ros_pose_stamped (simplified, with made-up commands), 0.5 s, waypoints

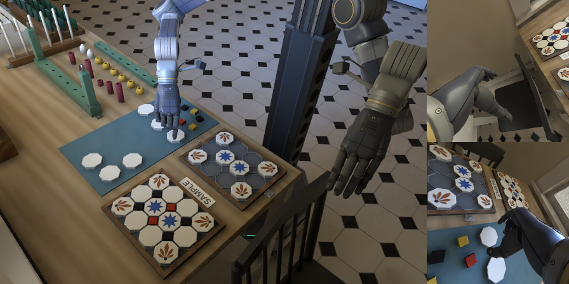R 465 -83 47, 0 0 -100, 65 76 0, 45, tips 15 6 125, 15 88 125, 6 44 74, -10 41 66, -21 39 59. L 422 420 231, 0 0 -100, -98 -19 0, 96, tips 15 12 123, 21 -106 124, 4 -106 125, -13 -107 122, -28 -104 102. Base. Camera 952 539 741, -53 -49 -69, -71 71 4
right_pose: {position: {x: 0.4648, y: -0.0830, z: 0.0472}, orientation: {x: 0.346, y: 0.938, z: 0.002, w: 0.001}}
right_gripper: {position: 0.0450}
right_thumb: {thumb_x: 0.0149, thumb_y: 0.0058, thumb_z: 0.1246}
right_index: {index_x: 0.0152, index_y: 0.0879, index_z: 0.1254}
right_middle: {middle_x: 0.0064, middle_y: 0.0437, middle_z: 0.0742}
right_ring: {ring_x: -0.0098, ring_y: 0.0406, ring_z: 0.0655}
right_little: {little_x: -0.0210, little_y: 0.0394, little_z: 0.0595}
left_pose: {position: {x: 0.4218, y: 0.4198, z: 0.2310}, orientation: {x: 0.773, y: -0.635, z: -0.001, w: 0.000}}
left_gripper: {position: 0.0960}
left_thumb: {thumb_x: 0.0151, thumb_y: 0.0120, thumb_z: 0.1231}
left_index: {index_x: 0.0211, index_y: -0.1057, index_z: 0.1242}
left_middle: {middle_x: 0.0040, middle_y: -0.1062, middle_z: 0.1253}
left_ring: {ring_x: -0.0125, ring_y: -0.1069, ring_z: 0.1215}
left_little: {little_x: -0.0281, little_y: -0.1044, little_z: 0.1022}
base: {forward: 0.0000, left: 0.0000, turn_left: 0.000}

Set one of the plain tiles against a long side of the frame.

right_pose: {position: {x: 0.4635, y: -0.0814, z: 0.0161}, orientation: {x: 0.354, y: 0.935, z: 0.002, w: 0.000}}
right_gripper: {position: 0.0447}
right_thumb: {thumb_x: 0.0153, thumb_y: 0.0051, thumb_z: 0.1246}
right_middle: {middle_x: 0.0065, middle_y: 0.0431, middle_z: 0.0736}
right_little: {little_x: -0.0207, little_y: 0.0394, little_z: 0.0596}
left_pose: {position: {x: 0.4218, y: 0.4199, z: 0.2310}, orientation: {x: 0.773, y: -0.635, z: -0.001, w: 0.000}}
